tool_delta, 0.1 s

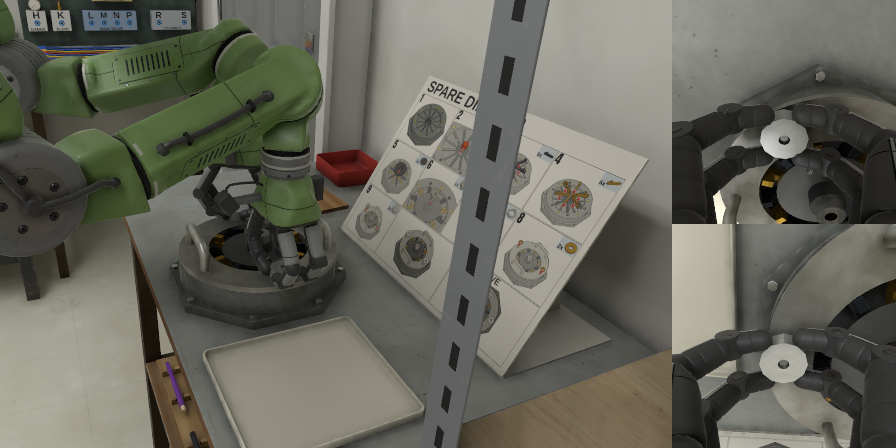R -46 414 669, 0 100 0, -56 0 83, 14, tips 18 -16 131, 18 14 131, -18 15 132, -18 -15 132. L -133 414 844, 0 100 0, 100 0 -4, 12, tips 19 13 131, 18 -15 130, -18 -15 131, -18 14 130. Base. Camera 472, 3 44 90, 100 -6 0

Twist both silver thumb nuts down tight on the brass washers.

R500499501500500494503t500498500i500502500m500502500r500498500 L500501500500500494517t499511501i500492501m500492500r500509501 B500500500
